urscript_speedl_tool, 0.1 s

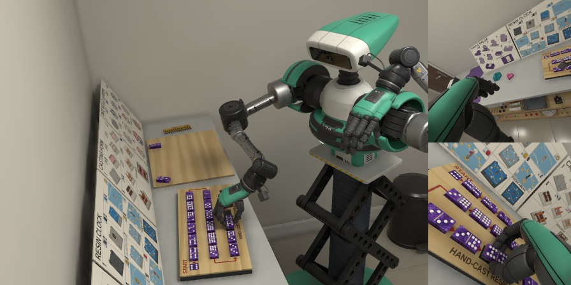R -18 945 1261, -9 99 11, -99 -8 -8, 21, tips 15 28 124, 24 64 126, 7 65 126, -10 43 56, -22 42 51. L 328 573 1062, -3 100 -1, 83 3 55, 96, tips 15 12 123, 21 -106 124, 4 -106 125, -13 -107 122, -28 -104 102. Base. Camera 992, -3 46 89, 100 7 0

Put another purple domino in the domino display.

speedl(in_tool([0.000, 0.000, 0.000, 0.00, 0.00, 0.00]), a=5) # right
rq_move(238) # right
set_thumb([0.000, 0.000, 0.000]) # right
set_index([0.000, 0.000, 0.000]) # right
set_middle([0.000, 0.000, 0.000]) # right
set_ring([0.000, 0.000, 0.000]) # right
set_little([0.000, 0.000, 0.000]) # right
speedl(in_tool([0.000, 0.000, 0.000, 0.00, 0.00, 0.00]), a=5) # left
rq_move(0) # left
set_thumb([0.000, 0.000, 0.000]) # left
set_index([0.000, 0.000, 0.000]) # left
set_middle([0.000, 0.000, 0.000]) # left
set_ring([0.000, 0.000, 0.000]) # left
set_little([0.000, 0.000, 0.000]) # left
set_base([0.000, 0.000, 0.00])
